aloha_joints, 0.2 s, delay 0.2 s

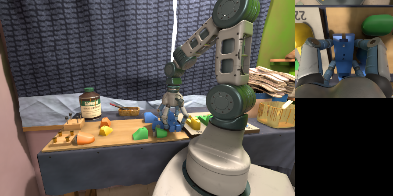R joints 94 -71 -2 137 0 45 -19, 282 -264 33, 0 0 -100, 100 -7 0, 82, tips 0 -52 157, 51 0 157, 0 49 158, -48 0 157. Torso joints 446. Base. Camera 55 339 324, 51 -82 -25, -85 -53 1
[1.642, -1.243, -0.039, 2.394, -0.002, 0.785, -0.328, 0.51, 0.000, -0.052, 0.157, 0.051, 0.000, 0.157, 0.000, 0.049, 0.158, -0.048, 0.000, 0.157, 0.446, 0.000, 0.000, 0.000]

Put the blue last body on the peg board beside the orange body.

[1.642, -1.242, -0.067, 2.382, -0.002, 0.825, -0.329, 0.39, 0.000, -0.037, 0.154, 0.028, 0.000, 0.152, 0.000, 0.025, 0.152, -0.025, 0.000, 0.151, 0.446, 0.000, 0.000, 0.000]
